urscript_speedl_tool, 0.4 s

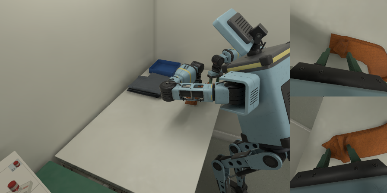R 529 822 1408, 1 100 -1, -95 0 -32, 51. L 318 775 1196, -2 100 -1, 27 1 96, 53. Base. Camera 839, -1 55 84, 100 2 0

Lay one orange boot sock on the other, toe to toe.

speedl(in_tool([0.001, 0.000, -0.026, 0.00, 0.00, 0.00]), a=5) # right
rq_move(138) # right
speedl(in_tool([0.000, 0.000, 0.000, 0.00, 0.00, 0.00]), a=5) # left
rq_move(132) # left
set_base([0.000, 0.000, 0.000])
